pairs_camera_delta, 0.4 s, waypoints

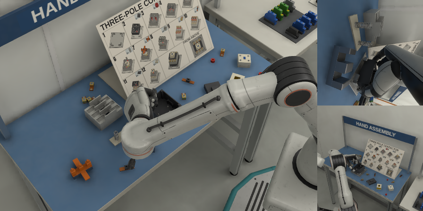R 3 14 1352, 61 -7 79, -67 -57 47, 61, tips 20 10 177, 21 120 178, 9 64 89, -14 61 80, -31 59 73. Base. Camera 1115, 0 -62 -79

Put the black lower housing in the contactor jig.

position x=+1 y=+4 z=+6 rotation rx=+0.0 ry=-0.2 rz=-0.2 grip=-15 thumb thumb_x=+3 thumb_y=+30 thumb_z=-2 index index_x=+2 index_y=-29 index_z=-3 middle middle_x=+0 middle_y=+0 middle_z=+0 ring ring_x=-1 ring_y=+0 ring_z=-1 little little_x=+1 little_y=+0 little_z=+0 | base forward=+0 left=+0 turn_left=+0.0
